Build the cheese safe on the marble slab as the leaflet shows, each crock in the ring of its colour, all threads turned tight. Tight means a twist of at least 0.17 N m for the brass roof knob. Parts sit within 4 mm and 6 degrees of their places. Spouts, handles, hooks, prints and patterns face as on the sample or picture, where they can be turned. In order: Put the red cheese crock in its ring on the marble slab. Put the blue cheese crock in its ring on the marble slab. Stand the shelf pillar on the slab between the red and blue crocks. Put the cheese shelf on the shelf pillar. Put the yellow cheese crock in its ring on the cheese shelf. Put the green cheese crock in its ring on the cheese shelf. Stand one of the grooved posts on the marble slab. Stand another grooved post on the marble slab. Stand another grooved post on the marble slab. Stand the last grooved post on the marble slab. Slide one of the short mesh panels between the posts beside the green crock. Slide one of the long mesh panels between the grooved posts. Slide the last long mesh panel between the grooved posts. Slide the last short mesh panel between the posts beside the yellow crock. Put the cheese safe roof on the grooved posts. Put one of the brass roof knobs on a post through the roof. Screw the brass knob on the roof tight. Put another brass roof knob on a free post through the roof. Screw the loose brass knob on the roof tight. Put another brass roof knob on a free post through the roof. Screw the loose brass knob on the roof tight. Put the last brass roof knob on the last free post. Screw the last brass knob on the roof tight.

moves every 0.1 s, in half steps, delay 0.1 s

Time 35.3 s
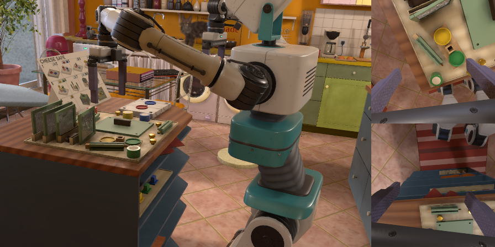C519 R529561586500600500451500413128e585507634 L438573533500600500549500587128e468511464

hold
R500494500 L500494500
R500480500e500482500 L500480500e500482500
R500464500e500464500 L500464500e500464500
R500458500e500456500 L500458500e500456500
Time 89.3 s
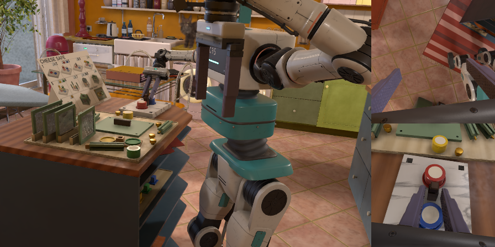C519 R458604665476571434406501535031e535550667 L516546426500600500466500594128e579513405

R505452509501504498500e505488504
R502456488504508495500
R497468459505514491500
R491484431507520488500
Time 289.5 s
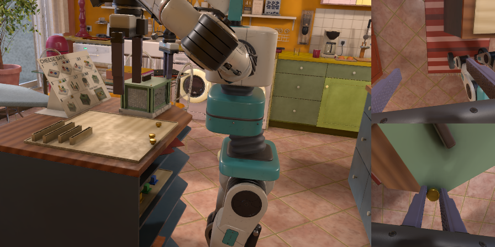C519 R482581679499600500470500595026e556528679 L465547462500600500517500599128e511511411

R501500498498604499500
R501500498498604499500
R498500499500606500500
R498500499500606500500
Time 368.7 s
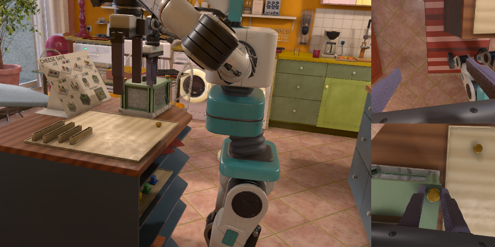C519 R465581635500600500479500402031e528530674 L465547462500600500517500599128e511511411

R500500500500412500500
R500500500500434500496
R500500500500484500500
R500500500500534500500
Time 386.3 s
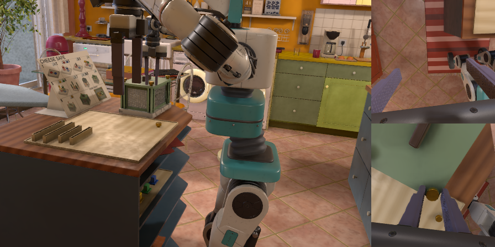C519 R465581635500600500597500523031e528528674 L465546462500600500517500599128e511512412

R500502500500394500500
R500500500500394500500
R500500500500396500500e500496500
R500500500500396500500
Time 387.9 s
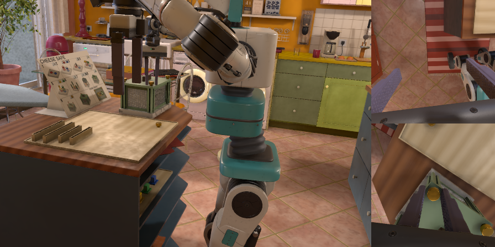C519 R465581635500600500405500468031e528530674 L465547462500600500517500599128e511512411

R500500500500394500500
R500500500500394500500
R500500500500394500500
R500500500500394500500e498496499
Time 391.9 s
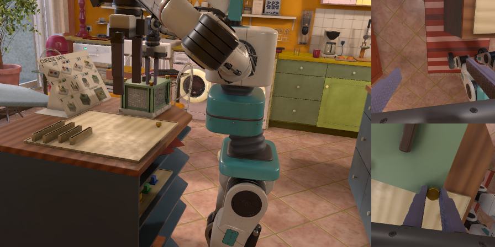C519 R465581635500600500599500483024e528529674 L465547462500600500517500599128e511511411

R502500501500510500500
R502500501500520500500
R502500501501534498500e497492497
R500500500501542498500
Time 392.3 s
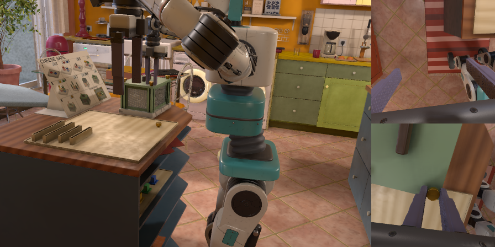C519 R465581635499600500595501469024e528528674 L465547462500600500517500599128e511511411

R500500500500530500500
hold
hold
hold
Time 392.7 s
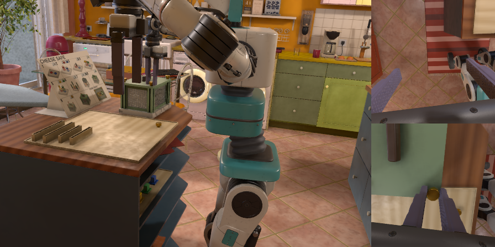C519 R465581635500600500591501458024e528528674 L465547462500600500517500599128e511512411

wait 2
R501500498498520499500
R501500498498534499500
R500500500500526500500
hold
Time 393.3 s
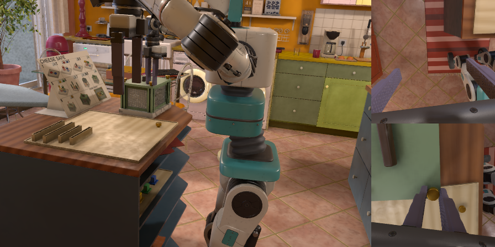C519 R465581635500600500583500445024e528528674 L465547462500600500517500599128e511512411

hold
R500500500500504500513
hold
hold
hold
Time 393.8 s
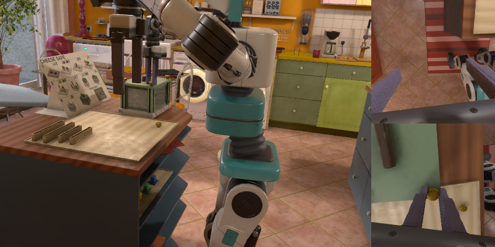C519 R465581635500600500583500444030e528528674 L465547462500600500517500599128e511512411

hold
hold
hold
hold
R500486500
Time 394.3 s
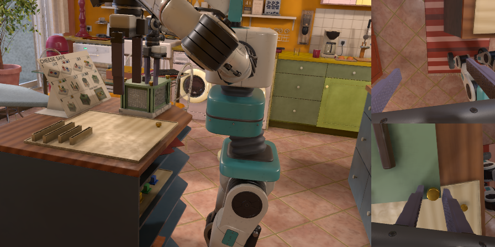C519 R465581635500600500582500443037e528528674 L465547462500600500517500599128e511512411

R500470500
R501450498500498500500
R501438498500494500500
R502446494500488500500
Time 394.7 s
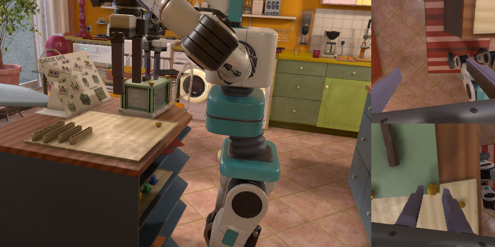C519 R466571635500600500583500445037e527525673 L465547462500600500517500599128e511512411

R503466490500480500500e494478495
R504490485500470500500e500478497
R505510484500466500500e497492497
R505520484501464498500e496504499
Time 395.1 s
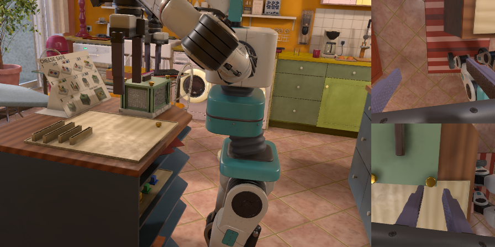C519 R466568632500600500593500463037e526521673 L465547462500600500517500599128e511511411

R505522484500462500504e496508499
R505520481500462500500e500504500
R507520482500464500500e500502500
R507518482500464500500e497510500
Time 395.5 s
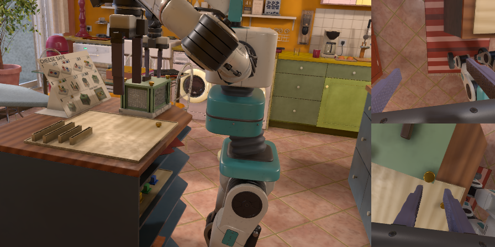C519 R468573628500600500600500491041e526523672 L465547462500600500517500599128e511512411

R505520481500462500500e497508500
R504522483500462500500
R505520484500464500500
R507518482500464500500
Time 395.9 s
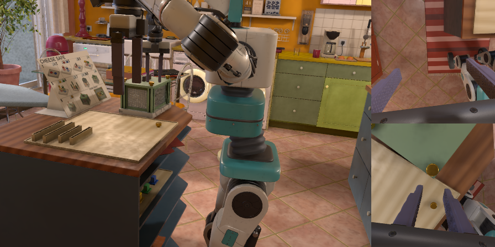C519 R469577624500600501598500520041e525524672 L465547462500600500517500599128e511512411

R507520482498464499500
R505520481498462499500
R505520481500462500500
R505520481500464500500
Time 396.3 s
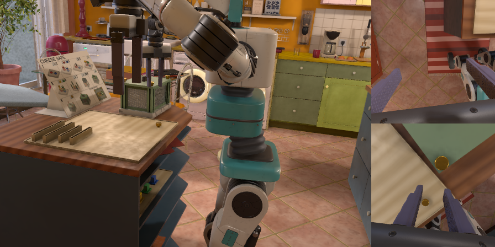C519 R470581620500600500590500545041e523526672 L465547462500600500517500599128e511512411

R505520484500464500500
R505520484500464500500
R507520482499462502500
R507520482499462502500
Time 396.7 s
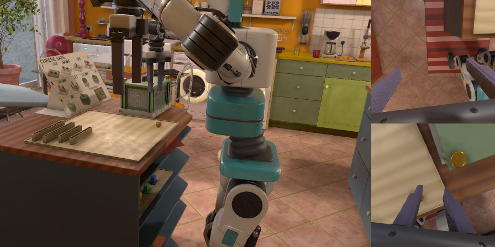C519 R471586616500600500571500571041e522528671 L465547462500600500517500599128e511512411

R507520482500464500500
R505520481500464500500
R504520483500464500500
R505520484500464500500
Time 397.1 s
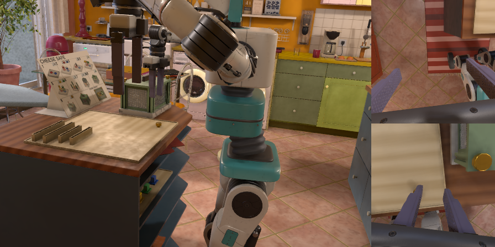C519 R473590612500600500551500586041e520530670 L465547462500600500517500599128e511512411

R507520482500462500500
R507520482500462500500e491502495
R505520481500464500500e491500495
R505518481500464500500
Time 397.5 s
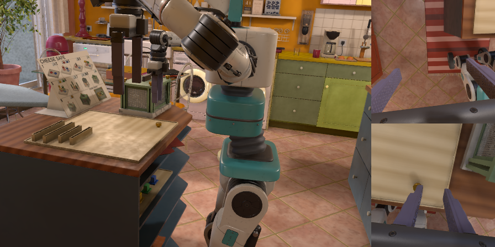C519 R474595608500600500521500598041e517531669 L465547462500600500517500599128e511511411

R507520482500462500500
R505520484500462500500
R505520484500464500500
R507520482500464500500
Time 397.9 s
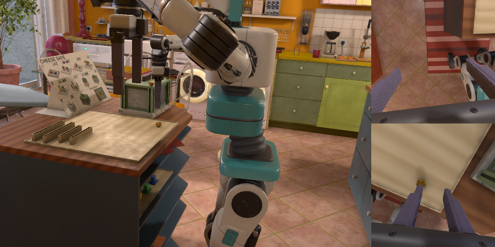C519 R475599604500600500495500600041e516533668 L465547462500600500517500599128e511511411

R505520481500464500500
R505520481498464499500
R505520484498464499500
R505518484500466500500
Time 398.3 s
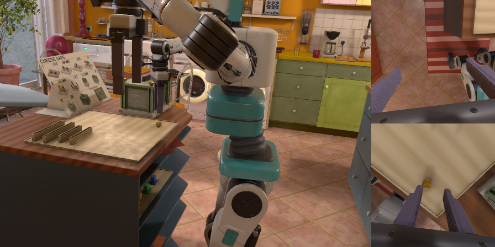C519 R476604600500600500464500593041e513536666 L465547462500600500517500599128e511511411

R506518487500470500500
R503514490499480502500
R502510494499490502500
R500506497500496500500
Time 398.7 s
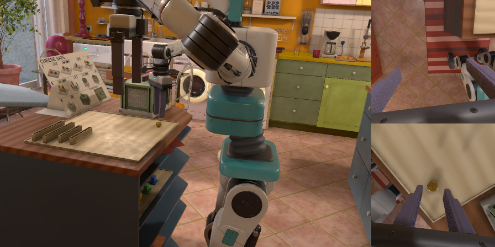C519 R477607598500600500449500586041e511537665 L465547462500600500517500599128e511511411

hold
hold
R502500501500500500500
hold
R500504500
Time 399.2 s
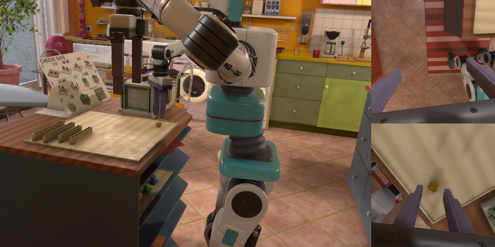C519 R477608598500600500448500586041e511537665 L465547462500600500517500599128e511511411

R498510499
R500520500
R500532500
R499536502
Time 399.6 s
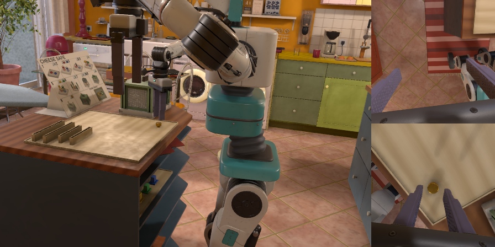C519 R477610597500600500448500586041e511538664 L465547462500600500517500599128e511511411

R500534500e500506500
R500526500e498502499
R498514499e500504500
R500506500e500506497
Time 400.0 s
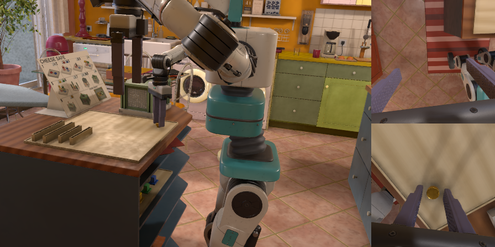C519 R477618598500600500448500586041e511541664 L465547462500600500517500599128e511511411

hold
R500500500
R500500500500500500474
hold
hold
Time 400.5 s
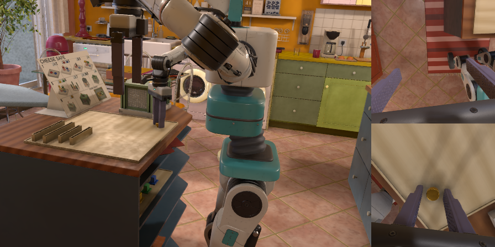C519 R477618598500600500448500586041e511541664 L465547462500600500517500599128e511511411

hold
hold
hold
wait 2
R500486500
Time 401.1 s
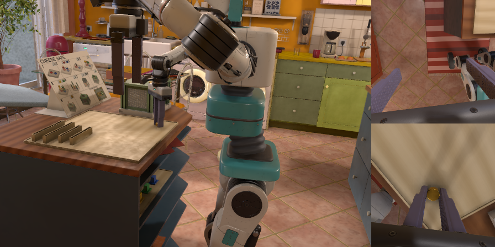C519 R477618598500600500448500586024e511541664 L465547462500600500517500599128e511511411

R500470500
R500446500
R500424500
R500408500
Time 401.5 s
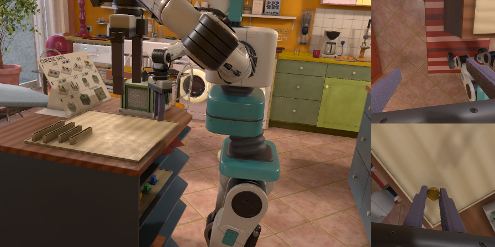C519 R477606598500600500448500586024e511537665 L465547462500600500517500599128e511511411

R500402500
R499402504
R496408515501496498500e504452501
R490426535501488498500
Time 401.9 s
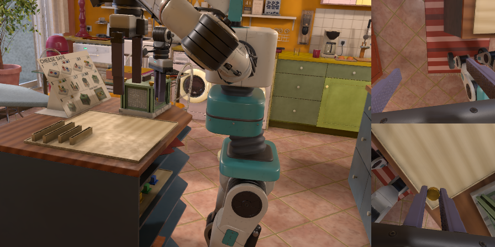C519 R477585599500600500447500585024e511527665 L465547462500600500517500599128e511512411

R483444556500480500500
R477460576500472500500
R471472590500466500500
R469478596500466500500
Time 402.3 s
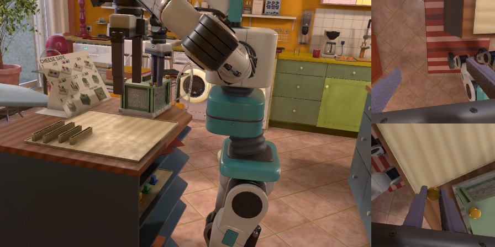C519 R472575615500600499431500572024e520525670 L465547462500600500517500599128e511512411

R471480597502464501500
R469478596502464501500
R469478596503464500500
R471478597503464500500
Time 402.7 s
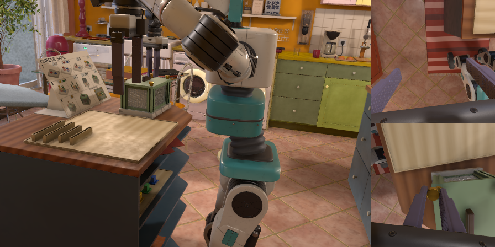C519 R466571634500600499416501554024e526525673 L465547462500600500517500599128e511512411

R469478596502464501500e510490503
R469478596502464501500
R471478597502464501500
R469476596502464501500
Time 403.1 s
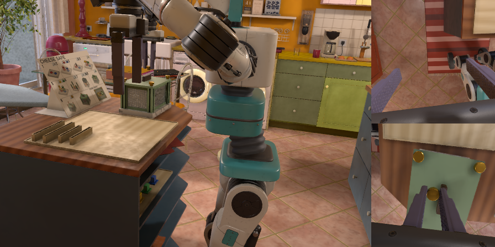C519 R459565658500600499404501526024e528524673 L465547462500600500517500599128e511512411

R468476597503464503500
R468478597504462501500
R467480595503464500500
R471490584502468501500
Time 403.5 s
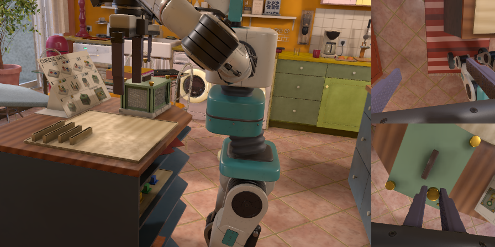C519 R452560680501600498400501499024e521520670 L465547462500600500517500599128e511512411

R473504571503472503500
R481528552504480501500
R489550530504488501500
R493564512
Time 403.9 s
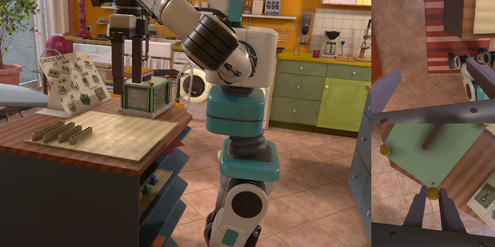C519 R449564691500600499401500484024e516519667 L465547462500600500517500599128e511512411

R497564503
R498548499
R498530499
R498514499
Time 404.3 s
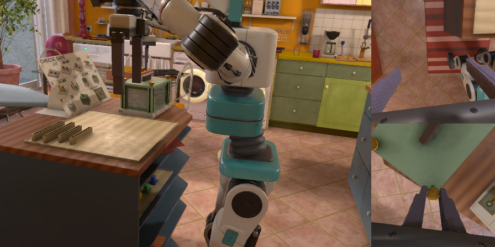C519 R448577692500600500401500483024e518526669 L465547462500600500517500599128e511512411

hold
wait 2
R502504501
R503508500
R503512500498502499500
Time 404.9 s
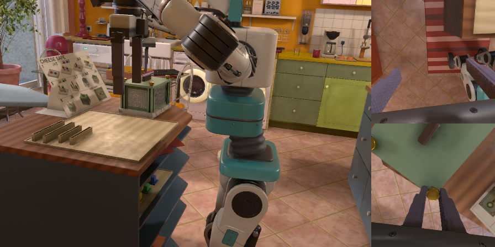C519 R448578692500600500401500483024e519526669 L465547462500600500517500599128e511512411

R500514500
R500512500
R500508500500504500500
R500506500500522500500
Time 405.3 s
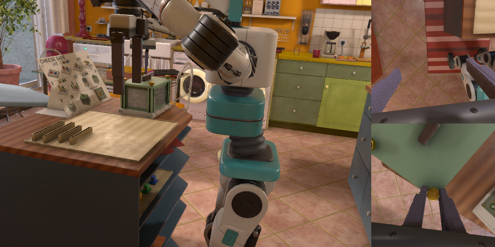C519 R449580692500600500401500484024e519527669 L465547462500600500517500599128e511511411

R500506500500544500500
R500506500500572500500
R499506502500594500500
R499506502500602500500
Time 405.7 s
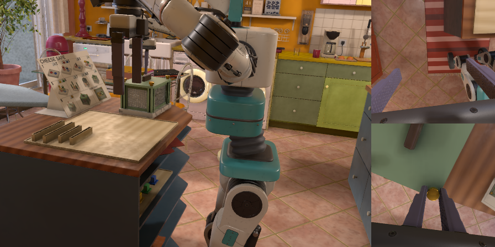C519 R449580692501600500403501526024e518527669 L466547462500600500517500599128e511512411

R499506502500604500500
R499506502500606500500
R499506502500606500500e502496501
R500506500501604498500
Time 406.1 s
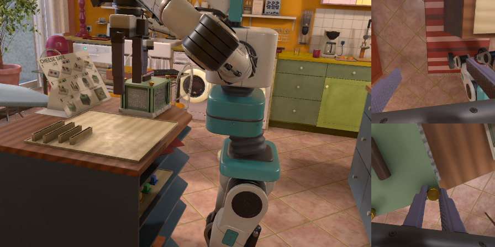C519 R449580691501600499451501587024e518527669 L466547462500600500517500599128e511512411

R502506501503604500500
R500506503502604501500
R500506503500606500500
R500506503501606498500
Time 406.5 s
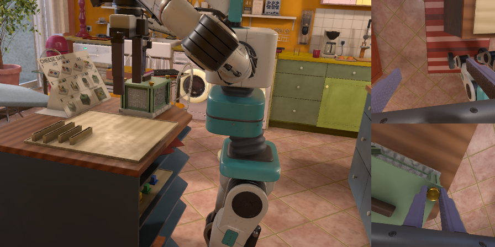C519 R449580691500600499527501596024e519527670 L466547462500600500517500599128e511512411

R499506502501604498500
R502506501501604498500
R502506501501604498500
R500506503501604498500
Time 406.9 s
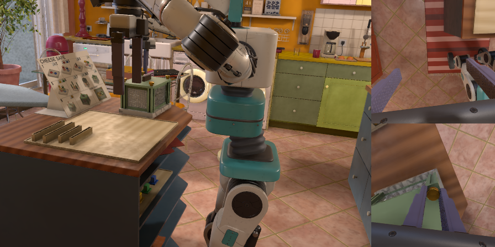C519 R449580691500600500588500548024e519528670 L466547462500600500517500599128e511512411

R500506503500606497500
R502506501501606498500
R502506501501604498500
R502506501498604499500
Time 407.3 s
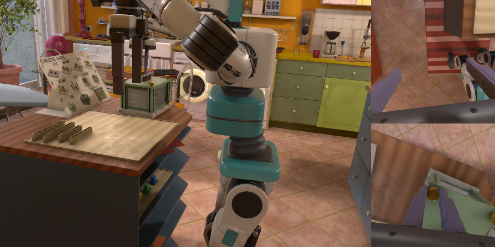C519 R448581691500600500596500471024e519528669 L465547462500600500517500599128e511512411

R502506501500604497500
R502506501501604498500
R502506501501602498500
R502506501498590499500
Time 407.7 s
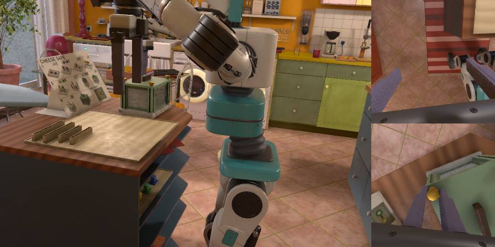C519 R448581692500600500547500412024e518529669 L465547462500600500517500599128e511512411

R502506501498570499500e503496500
R502506501498540499500
hold
hold
